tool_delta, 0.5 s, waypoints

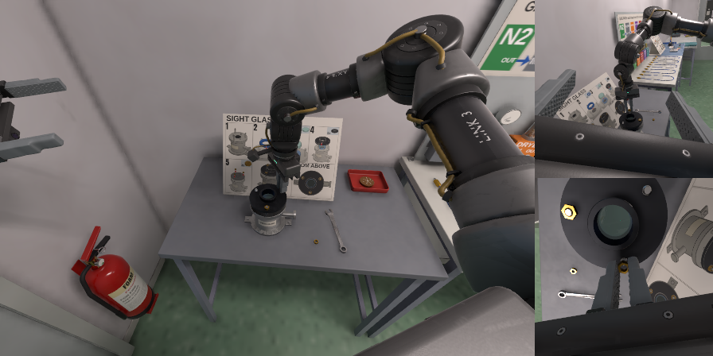R 44 487 484, 0 100 0, -41 0 91, 12. L -340 164 331, 94 -4 34, 33 34 -88, 110. Base. Camera 639, 0 68 73, 100 0 0

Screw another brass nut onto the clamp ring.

R500500510500500499497 L499500500 B501500500
